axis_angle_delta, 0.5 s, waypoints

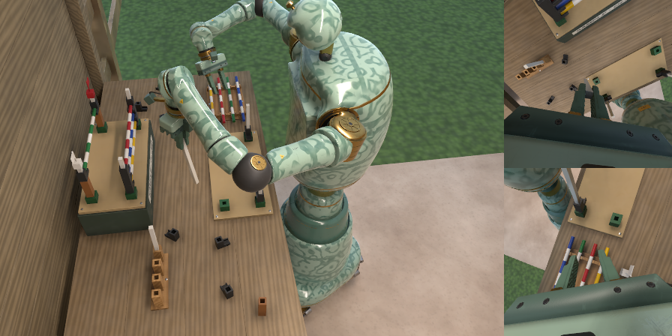R 359 -304 155, -25 43 -87, 87 50 0, 38. L 495 158 330, 4 -4 -100, -67 -74 0, 11. Base. Camera 422 1055 1188, -9 -67 -74, -99 14 0

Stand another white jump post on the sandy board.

right position: 4.1 -8.3 0.0; rotation: -0.01 0.00 -1.00 33.9
left position: -5.7 -17.9 -3.6; rotation: -0.15 -0.10 -0.98 30.0; gripper: 0.6
base: 0.0 0.0 0.0
